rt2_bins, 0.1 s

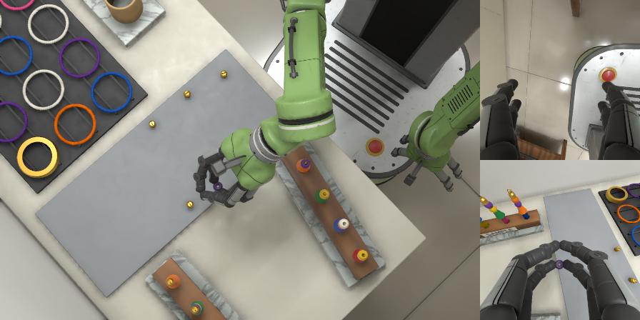R 509 -84 898, 59 -26 -76, -41 -91 0, 0, tips 18 -7 146, 18 7 146, -18 11 147, -18 -14 147. L 139 240 393, -2 20 -98, 0 -98 -20, 126, tips 18 74 147, 18 -74 147, -18 -74 147, -18 74 147. Base. Camera 589 38 2146, -11 -9 -99, -59 81 0

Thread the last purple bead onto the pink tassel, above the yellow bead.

0 117 145 134 128 128 133 255 128 128 128 128 128 128 128 128 128 128 128 128 128 128 128 128 128 128 0 128 128 128 128 128 128 128 128 128 128 128 128 128 128 128
